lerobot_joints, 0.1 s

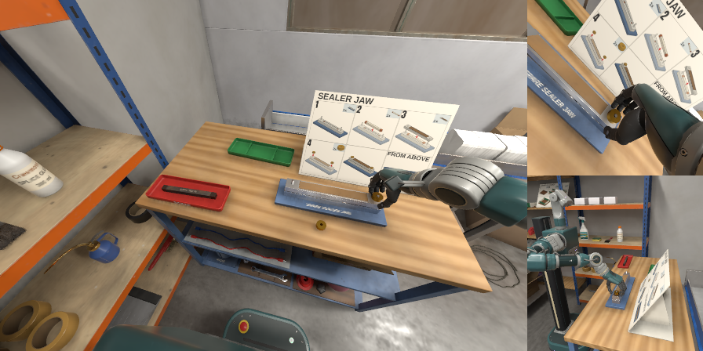R joints 117 76 -125 122 66 -50 43, 495 -255 80, 0 0 -100, 98 20 0, 39, tips 15 19 124, 21 74 125, 4 74 125, -13 75 122, -27 77 110. Torso joints 600. Base. Camera 129 12 519, 65 14 -75, 21 -98 0
{"j1.pos": 117.3, "j2.pos": 75.7, "j3.pos": -125.2, "j4.pos": 121.6, "j5.pos": 66.2, "j6.pos": -49.8, "j7.pos": 43.4, "grip.pos": 41, "thumb_x.pos": 15.5, "thumb_y.pos": 19.5, "thumb_z.pos": 124.4, "index_x.pos": 20.7, "index_y.pos": 73.7, "index_z.pos": 125.2, "middle_x.pos": 4.1, "middle_y.pos": 74.0, "middle_z.pos": 125.2, "ring_x.pos": -12.8, "ring_y.pos": 74.6, "ring_z.pos": 121.7, "little_x.pos": -27.4, "little_y.pos": 76.8, "little_z.pos": 109.6, "t1.pos": 599.9, "forward.pos": 0.0, "left.pos": 0.0, "turn_left.pos": 0.0}

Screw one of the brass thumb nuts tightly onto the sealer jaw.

{"j1.pos": 116.5, "j2.pos": 77.0, "j3.pos": -124.2, "j4.pos": 115.6, "j5.pos": 87.3, "j6.pos": -43.0, "j7.pos": 6.9, "grip.pos": 41, "thumb_x.pos": 15.3, "thumb_y.pos": 19.2, "thumb_z.pos": 124.4, "index_x.pos": 20.6, "index_y.pos": 73.6, "index_z.pos": 125.3, "middle_x.pos": 4.1, "middle_y.pos": 73.9, "middle_z.pos": 125.3, "ring_x.pos": -12.8, "ring_y.pos": 74.3, "ring_z.pos": 121.6, "little_x.pos": -27.5, "little_y.pos": 76.2, "little_z.pos": 109.5, "t1.pos": 600.0, "forward.pos": 0.0, "left.pos": 0.0, "turn_left.pos": 0.0}
